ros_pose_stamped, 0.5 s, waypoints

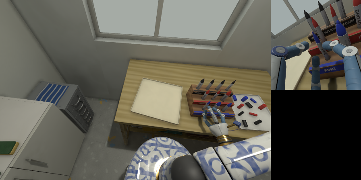R 412 -220 119, 98 20 2, 12 -50 -85, 32, tips 0 -24 147, 21 12 147, -21 12 147. Base. Camera 14 161 751, 61 8 -79, 13 -99 0
pose: {position: {x: 0.4117, y: -0.2205, z: 0.1193}, orientation: {x: -0.641, y: 0.279, z: -0.584, w: 0.412}}
gripper: {position: 0.0324}
thumb: {thumb_x: 0.0000, thumb_y: -0.0241, thumb_z: 0.1465}
index: {index_x: 0.0210, index_y: 0.0122, index_z: 0.1469}
middle: {middle_x: -0.0209, middle_y: 0.0121, middle_z: 0.1466}
base: {forward: 0.0000, left: 0.0000, turn_left: 0.000}

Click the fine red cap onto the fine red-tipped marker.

pose: {position: {x: 0.4322, y: -0.1952, z: 0.2754}, orientation: {x: -0.749, y: 0.016, z: -0.520, w: 0.412}}
thumb: {thumb_x: 0.0000, thumb_y: -0.0245, thumb_z: 0.1465}
index: {index_x: 0.0212, index_y: 0.0122, index_z: 0.1469}
middle: {middle_x: -0.0213, middle_y: 0.0125, middle_z: 0.1470}
base: {forward: -0.0001, left: 0.0001, turn_left: 0.000}
